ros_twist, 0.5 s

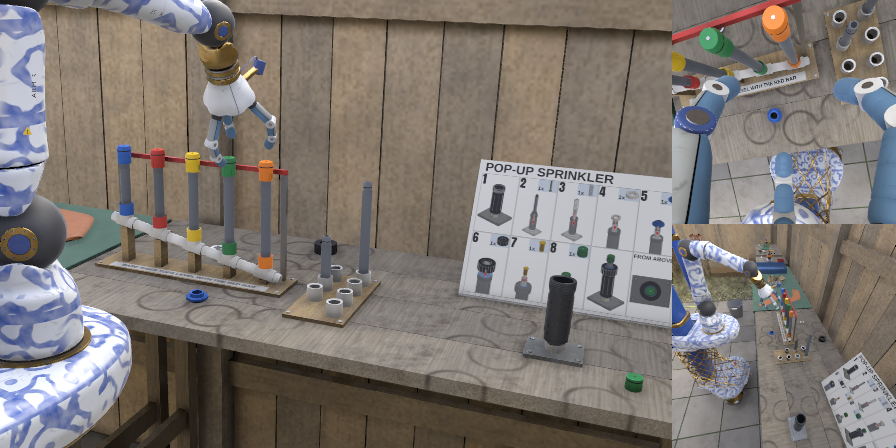R 512 -47 325, 48 12 -87, -50 -78 -38, 88, tips 0 -50 155, 46 26 146, -46 26 146. Base. Camera -616 -843 581, 85 44 -28, 47 -88 3

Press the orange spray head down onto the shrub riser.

twist: {linear: {x: 0.000, y: 0.000, z: 0.000}, angular: {x: 0.00, y: 0.00, z: 0.00}}
gripper: {position: 0.142}
thumb: {thumb_x: 0.000, thumb_y: -0.011, thumb_z: -0.003}
index: {index_x: 0.007, index_y: 0.004, index_z: -0.002}
middle: {middle_x: -0.009, middle_y: 0.005, middle_z: 0.000}
cmd_vel: {linear: {x: 0.000, y: 0.000}, angular: {z: 0.000}}
